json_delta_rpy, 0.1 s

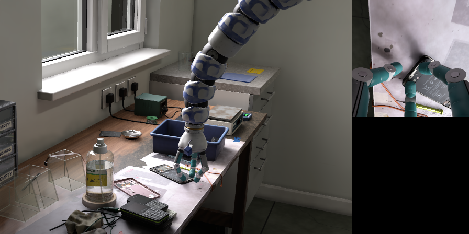R 667 -426 23, 0 0 -100, 93 -37 1, 30, tips 0 -23 146, 19 12 147, -20 12 147. Camera 218 1048 663, 31 -91 -28, -94 -34 6

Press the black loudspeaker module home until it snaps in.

{"arm": {"position": {"x": -0.7, "y": -0.3, "z": -1.1}, "rotation": {"roll": 0.1, "pitch": 0.0, "yaw": 0.2}}}
